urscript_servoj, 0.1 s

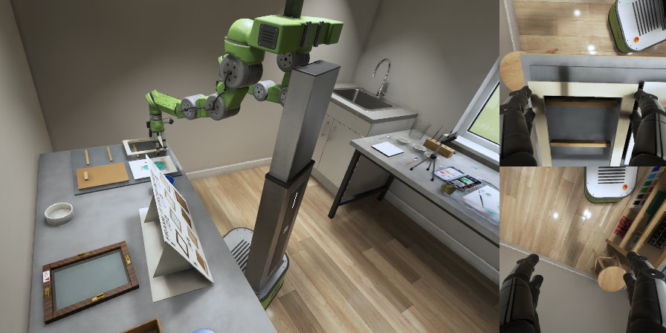R joints 8 -15 83 39 128 137 30, 507 -259 198, 0 0 -100, 0 100 0, 126, tips 18 -74 147, 18 74 147, -18 74 147, -18 -74 147. L joints -5 24 31 28 32 -100 10, 606 144 41, -1 -2 -100, -90 43 0, 126, tips 18 80 143, 18 -81 143, -18 -81 142, -18 80 143. Torso joints 819. Base. Camera -469 1004 845, 41 -73 -55, -81 -57 15
servoj([0.1440, -0.2599, 1.4497, 0.6873, 2.2341, 2.3969, 0.5191]) # right
rq_move(0) # right
set_thumb([0.018, -0.074, 0.147]) # right
set_index([0.018, 0.074, 0.147]) # right
set_middle([-0.018, 0.074, 0.147]) # right
set_ring([-0.018, -0.074, 0.147]) # right
servoj([-0.0906, 0.4225, 0.5470, 0.4811, 0.5597, -1.7475, 0.1810]) # left
rq_move(0) # left
set_thumb([0.018, 0.080, 0.143]) # left
set_index([0.018, -0.081, 0.143]) # left
set_middle([-0.018, -0.081, 0.142]) # left
set_ring([-0.018, 0.080, 0.143]) # left
set_torso([0.819])
set_base([0.000, 0.000, 0.0000])

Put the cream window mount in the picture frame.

servoj([0.1437, -0.2659, 1.4536, 0.6909, 2.2332, 2.3977, 0.5188]) # right
servoj([-0.0376, 0.2615, 0.7565, 0.5562, 0.6431, -1.9240, 0.2149]) # left
set_thumb([0.018, 0.054, 0.149]) # left
set_index([0.018, -0.037, 0.151]) # left
set_middle([-0.018, -0.038, 0.151]) # left
set_ring([-0.018, 0.035, 0.151]) # left
set_base([0.000, 0.000, 0.0002])
